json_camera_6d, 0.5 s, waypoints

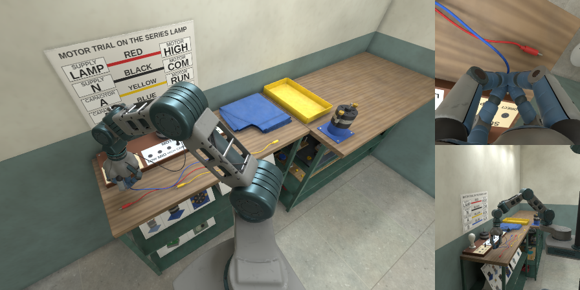R -339 145 784, -11 71 69, -98 3 -18, 3, tips 0 -8 156, 9 0 155, 0 14 157, -13 0 157. Base. Camera 748, 0 -67 -74
{"arm": {"position": [-0.339, 0.145, 0.784], "rotation": [0.148, 0.700, -0.699, -0.983, 0.028, -0.181], "gripper": 0.003, "thumb": [0.000, -0.008, 0.156], "index": [0.009, 0.000, 0.155], "middle": [0.000, 0.014, 0.157], "ring": [-0.013, 0.000, 0.157]}, "base": [0.000, 0.000, 0.000]}

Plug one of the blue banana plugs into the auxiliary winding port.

{"arm": {"position": [-0.302, 0.113, 0.788], "rotation": [-0.783, 0.369, -0.500, -0.613, -0.597, 0.518], "gripper": 0.000, "thumb": [0.000, 0.005, 0.148], "index": [-0.010, 0.000, 0.143], "middle": [0.000, -0.010, 0.143], "ring": [0.011, 0.000, 0.142]}, "base": [0.000, 0.000, 0.000]}
